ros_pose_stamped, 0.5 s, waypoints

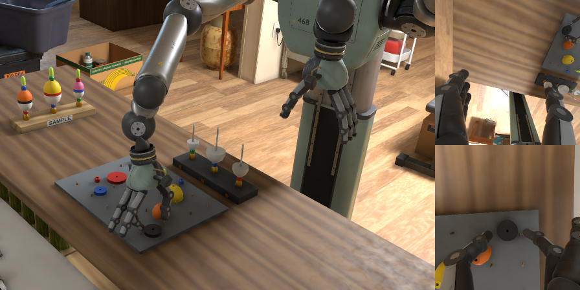R 696 -108 48, 5 25 -97, 98 -18 0, 52, tips 0 -36 145, 23 102 129, 0 34 147, -23 103 129. L 527 190 346, 0 0 -100, 0 -100 0, 126, tips 0 76 145, 23 -74 147, 0 -74 147, -23 -74 147. Base. Camera 1559 603 844, -75 -47 -46, -57 82 8
right_pose: {position: {x: 0.6956, y: -0.1082, z: 0.0475}, orientation: {x: -0.762, y: -0.635, z: -0.098, w: 0.082}}
right_gripper: {position: 0.0520}
right_thumb: {thumb_x: 0.0000, thumb_y: -0.0355, thumb_z: 0.1451}
right_index: {index_x: 0.0230, index_y: 0.1024, index_z: 0.1291}
right_middle: {middle_x: 0.0000, middle_y: 0.0342, middle_z: 0.1467}
right_ring: {ring_x: -0.0230, ring_y: 0.1027, ring_z: 0.1291}
left_pose: {position: {x: 0.5271, y: 0.1901, z: 0.3457}, orientation: {x: 1.000, y: 0.000, z: -0.001, w: 0.000}}
left_gripper: {position: 0.1261}
left_thumb: {thumb_x: 0.0000, thumb_y: 0.0757, thumb_z: 0.1449}
left_index: {index_x: 0.0230, index_y: -0.0741, index_z: 0.1465}
left_middle: {middle_x: 0.0000, middle_y: -0.0740, middle_z: 0.1465}
left_ring: {ring_x: -0.0230, ring_y: -0.0740, ring_z: 0.1465}
base: {forward: 0.0000, left: 0.0000, turn_left: 0.000}

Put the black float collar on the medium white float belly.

right_pose: {position: {x: 0.6950, y: -0.1074, z: 0.0252}, orientation: {x: -0.762, y: -0.635, z: -0.099, w: 0.081}}
right_gripper: {position: 0.0527}
right_thumb: {thumb_x: 0.0000, thumb_y: -0.0359, thumb_z: 0.1452}
right_index: {index_x: 0.0230, index_y: 0.1022, index_z: 0.1293}
right_middle: {middle_x: 0.0000, middle_y: 0.0343, middle_z: 0.1467}
right_ring: {ring_x: -0.0230, ring_y: 0.1028, ring_z: 0.1293}
left_pose: {position: {x: 0.5270, y: 0.1901, z: 0.3458}, orientation: {x: 1.000, y: 0.000, z: -0.002, w: 0.000}}
